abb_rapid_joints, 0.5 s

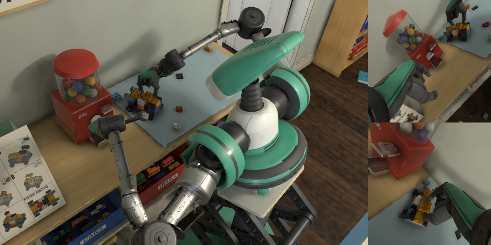R joints 133 26 -109 110 75 -64 77, 530 20 112, 0 0 -100, 98 21 0, 24, tips 14 20 124, 15 74 126, 7 43 69, -10 41 60, -22 40 54. L joints 119 107 -77 133 102 -75 6, 394 334 178, 0 -1 -100, -93 38 0, 29, tips 15 -17 124, 15 -77 125, 6 -44 74, -10 -41 66, -22 -39 60. Torso joints 145. Base. Camera -280 829 1140, 42 -55 -72, -75 -66 6
T_ROB_R: MoveAbsJ [133.0,26.0,-109.1,109.7,74.9,-64.2,77.4], vmax, fine, tool0;
T_ROB_R: g_MoveTo 23.6;
T_ROB_R: Set_thumb [13.8,20.0,124.4];
T_ROB_R: Set_index [15.5,74.0,125.6];
T_ROB_R: Set_middle [6.6,43.2,69.1];
T_ROB_R: Set_ring [-9.6,41.3,59.6];
T_ROB_R: Set_little [-21.8,39.9,53.8];
T_ROB_L: MoveAbsJ [118.9,107.2,-76.8,133.4,102.1,-75.0,6.4], vmax, fine, tool0;
T_ROB_L: g_MoveTo 28.9;
T_ROB_L: Set_thumb [14.6,-16.6,124.2];
T_ROB_L: Set_index [14.9,-77.3,125.4];
T_ROB_L: Set_middle [6.1,-43.7,73.9];
T_ROB_L: Set_ring [-10.1,-40.5,65.6];
T_ROB_L: Set_little [-21.6,-39.3,59.8];
Set_torso [145.2];
Set_base [0.0,0.0,0.0];

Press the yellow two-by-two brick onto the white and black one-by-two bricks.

T_ROB_R: MoveAbsJ [130.4,31.5,-106.0,108.9,80.7,-56.0,53.2], vmax, fine, tool0;
T_ROB_R: g_MoveTo 11.5;
T_ROB_R: Set_thumb [15.0,28.6,124.4];
T_ROB_R: Set_index [15.1,64.7,125.7];
T_ROB_R: Set_middle [6.6,43.6,74.0];
T_ROB_R: Set_ring [-9.6,39.8,66.2];
T_ROB_R: Set_little [-20.8,39.4,59.5];
T_ROB_L: MoveAbsJ [118.8,107.2,-76.9,133.5,101.9,-74.8,6.4], vmax, fine, tool0;
T_ROB_L: g_MoveTo 29.2;
T_ROB_L: Set_thumb [14.7,-16.7,124.2];
T_ROB_L: Set_index [15.0,-76.7,125.4];
T_ROB_L: Set_middle [6.6,-43.2,74.3];
T_ROB_L: Set_ring [-10.1,-40.6,65.8];
T_ROB_L: Set_little [-21.0,-39.5,59.3];
Set_base [-0.1,-0.1,0.0];
